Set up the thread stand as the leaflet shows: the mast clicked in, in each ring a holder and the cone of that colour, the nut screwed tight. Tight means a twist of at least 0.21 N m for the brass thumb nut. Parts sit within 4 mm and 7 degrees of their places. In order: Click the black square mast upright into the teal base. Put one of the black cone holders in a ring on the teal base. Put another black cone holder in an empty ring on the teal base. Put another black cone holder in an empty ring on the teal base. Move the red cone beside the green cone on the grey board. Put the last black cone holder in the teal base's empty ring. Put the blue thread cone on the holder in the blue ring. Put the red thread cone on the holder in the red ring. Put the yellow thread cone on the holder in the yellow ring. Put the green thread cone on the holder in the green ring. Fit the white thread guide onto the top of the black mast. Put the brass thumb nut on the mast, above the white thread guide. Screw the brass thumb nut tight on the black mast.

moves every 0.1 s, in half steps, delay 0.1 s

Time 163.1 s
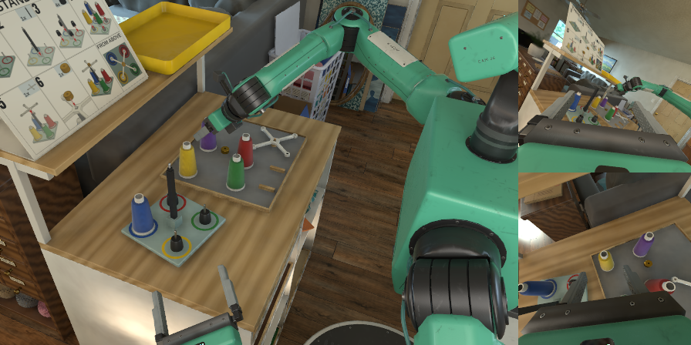C540 R477669495444575535553501585068e571607535 L480655358468480592590464524110e570677250

R589536588500474498500e637524558
R582536580500476500500
R566532562500482500500
R550532544498486498500
R527524527500492500500
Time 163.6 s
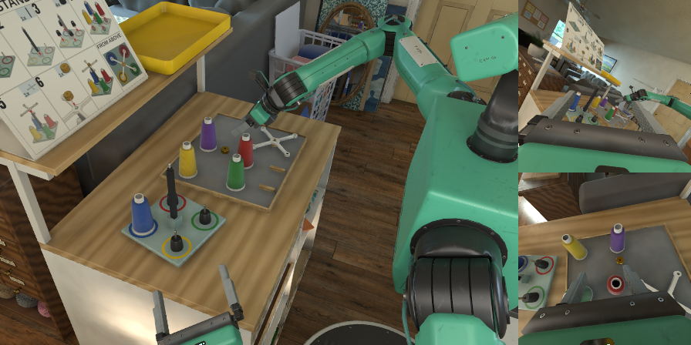C540 R499679516439576522534500594068e607615550 L480654358468480593590464524110e570677250

R513516513500496500500
R505508503
hold
hold
hold
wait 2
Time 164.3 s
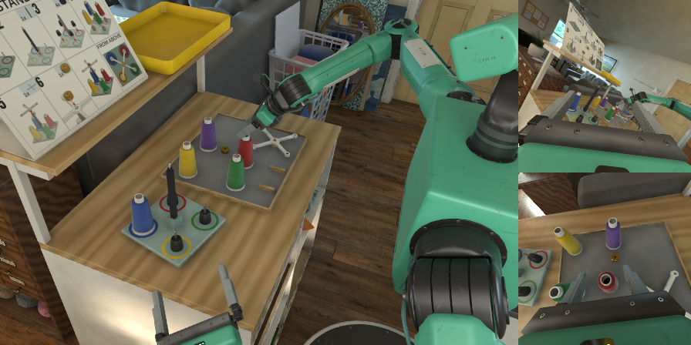C540 R501682519438576520531500595068e614617551 L480655358468480592590464524110e570677250

R500498498
hold
R500500498
hold
hold
R500514500
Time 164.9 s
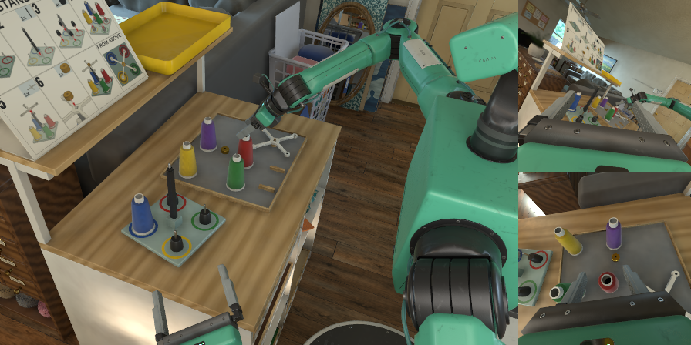C540 R501683518438576520531500595068e613617551 L480655358468480592590464524110e570677250

R500534500
R500552500e480512498
R500558500
R500546498
R502530498
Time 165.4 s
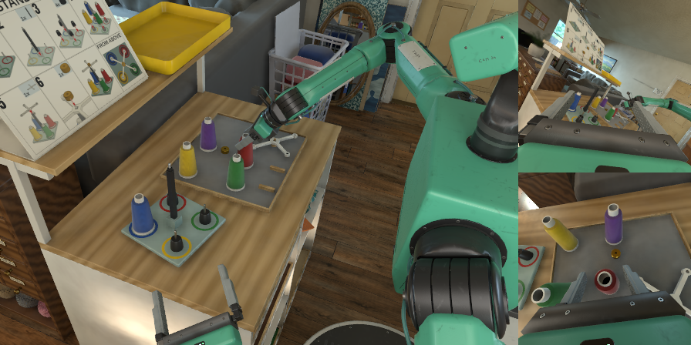C540 R500694518438576520532500595068e610620551 L480655358468480592590464524110e570677250

R502512500
R502502500
hold
R502498498500500500473
hold
hold
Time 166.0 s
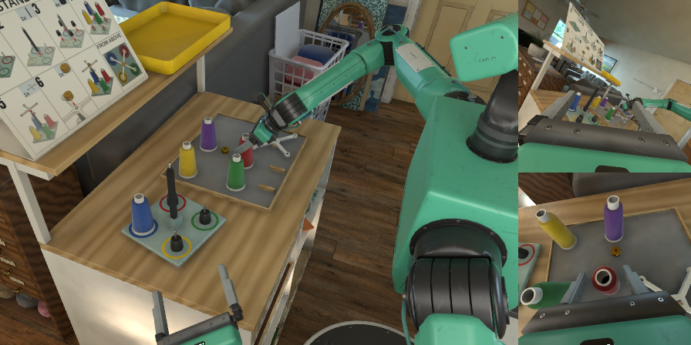C540 R500697518438576520531500595065e609622551 L480655358468480592590464524110e570677250

hold
hold
R502498500500500500495
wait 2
R500482498500500500504
R495464495500498500500
R471444483500494500500
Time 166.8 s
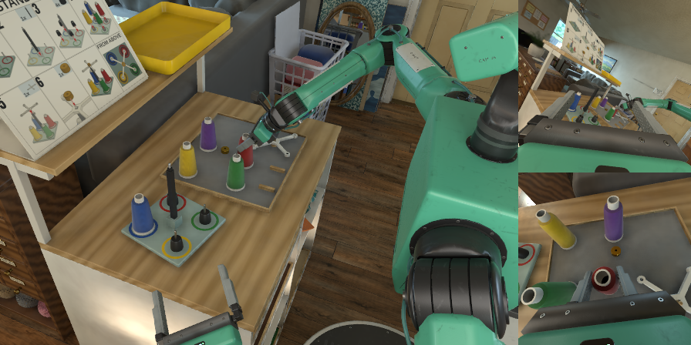C540 R500696518438576520531500595044e609622551 L480655358468480592590464524110e570677250

R446430467500488500500e453464489
R426428446500482500500e430456482
R413432431500478500500e415460475
R413442415500476500500e405466466
R417452403500474502500e404470460
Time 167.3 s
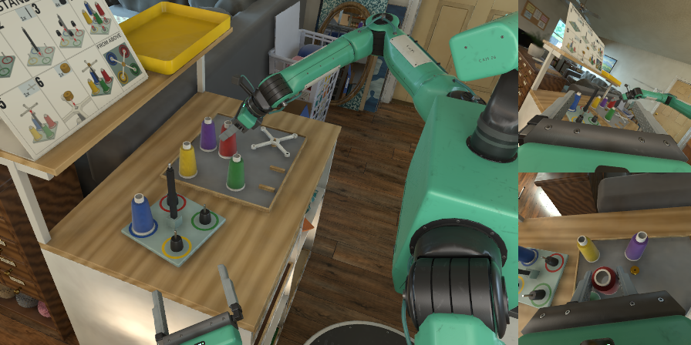C540 R484679507437577512519500598044e596613547 L480655358468480592590464524110e570677250

R419462394500474502500e402476453
R424478393500476502500e405488450
R422490392500476502500e404496443
R424500399500478502500e409502440
R440512423500482500500e427512449
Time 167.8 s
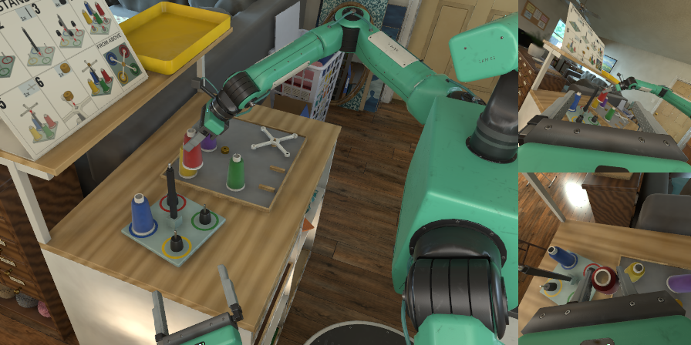C540 R461671479436576496495500600044e569607534 L480655358468480592590464524110e570677250

R459518448500488500500e449516462
R480520471500494502500e468518476
R492516488e484512488
R500510500
R503502503500498500500
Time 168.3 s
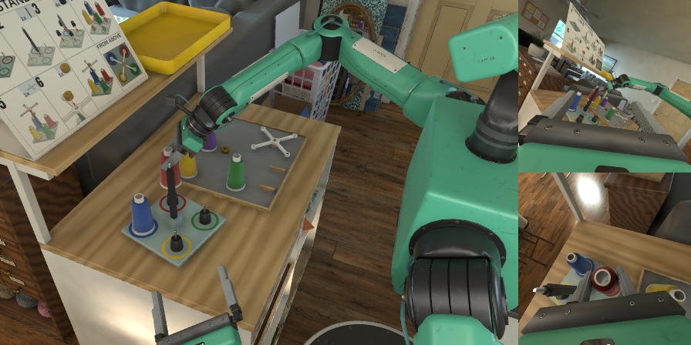C540 R450676465436576490485500599044e557610525 L480655358468480592590464524110e570677250

hold
hold
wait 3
R503496503
hold
hold
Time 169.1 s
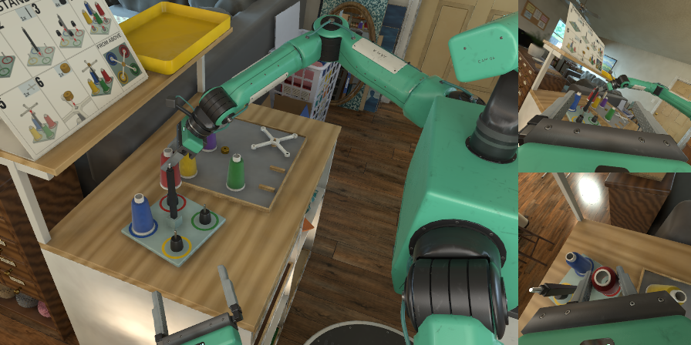C540 R450677466436576490484500599044e557610525 L480655358468480592590464524110e570677250

hold
R504506501
R504516501
R504524501
R502526500500500502500
R502538500
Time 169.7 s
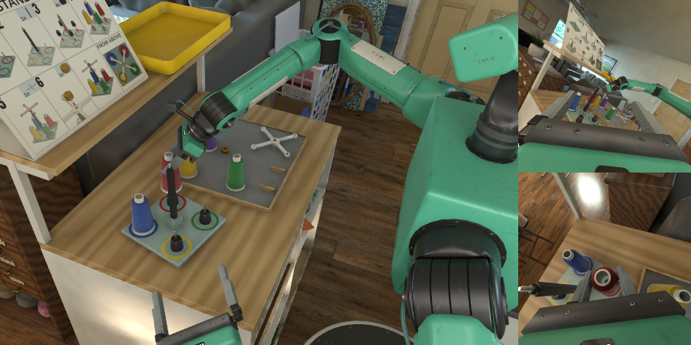C540 R450681466436576490484500599044e557612525 L480655358468480592590464524110e570677250

R504548501
R504552501e489530493
R502546500e491526494
R504534501e493518494
R504520501
